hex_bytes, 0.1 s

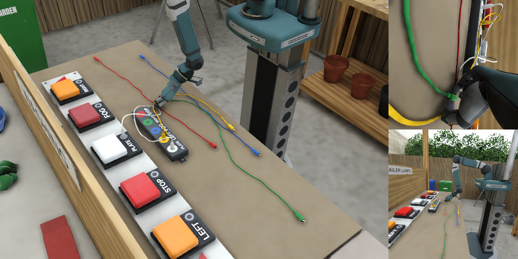R -157 1002 1299, -61 73 31, -36 9 -93, 10, tips 17 29 107, 18 64 108, 7 43 74. Base. Camera 1005, 0 67 74, 100 0 0

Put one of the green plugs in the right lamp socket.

8057F380684788984AEA37F37D6800800800800800800800800800800
